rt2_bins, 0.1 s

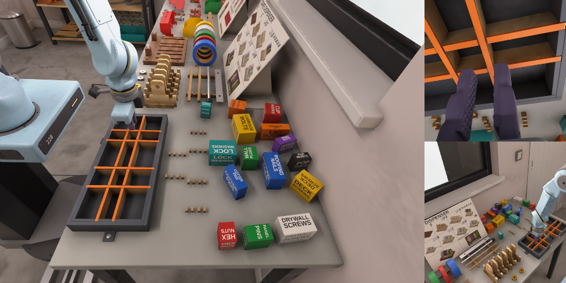R 430 -14 68, 0 1 -100, -1 100 1, 18. Base. Camera 630 -509 510, 5 69 -73, 100 -2 6

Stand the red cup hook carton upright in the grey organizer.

0 138 129 136 127 131 146 64 128 128 128
